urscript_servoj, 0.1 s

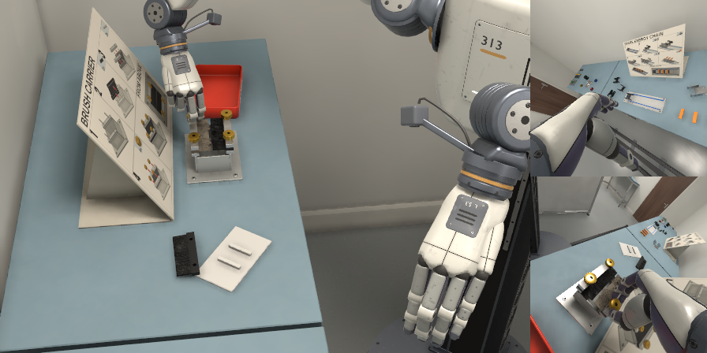R joints 41 112 -104 79 -6 61 44, 154 -648 958, 0 0 -100, 61 79 0, 17, tips 15 29 124, 24 62 125, 5 62 125, -10 42 56, -22 41 51. L joints 95 22 -66 87 59 -97 56, 630 67 1285, 0 0 -100, -100 0 0, 96, tips 15 12 123, 21 -106 124, 4 -106 125, -13 -107 122, -28 -104 102. Torso joints 807. Camera 1237 217 1998, -63 -40 -66, -52 85 -1
servoj([0.7199, 1.9600, -1.8102, 1.3702, -0.1125, 1.0673, 0.7745]) # right
rq_move(209) # right
set_thumb([0.015, 0.029, 0.124]) # right
set_index([0.024, 0.062, 0.125]) # right
set_middle([0.005, 0.062, 0.125]) # right
set_ring([-0.010, 0.042, 0.056]) # right
set_little([-0.022, 0.041, 0.051]) # right
servoj([1.6501, 0.3920, -1.1581, 1.5167, 1.0379, -1.6959, 0.9813]) # left
rq_move(0) # left
set_thumb([0.015, 0.012, 0.123]) # left
set_index([0.021, -0.106, 0.124]) # left
set_middle([0.004, -0.106, 0.125]) # left
set_ring([-0.013, -0.107, 0.122]) # left
set_little([-0.028, -0.104, 0.102]) # left
set_torso([0.807])

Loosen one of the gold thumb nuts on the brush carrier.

servoj([0.6631, 1.8726, -1.6677, 1.2792, -0.3873, 1.2844, 0.5716]) # right
rq_move(249) # right
set_thumb([0.015, 0.043, 0.120]) # right
set_index([0.023, 0.056, 0.123]) # right
set_middle([0.006, 0.056, 0.123]) # right
set_ring([-0.010, 0.042, 0.057]) # right
set_little([-0.021, 0.041, 0.051]) # right
servoj([1.6487, 0.3951, -1.1570, 1.5188, 1.0387, -1.6949, 0.9809]) # left
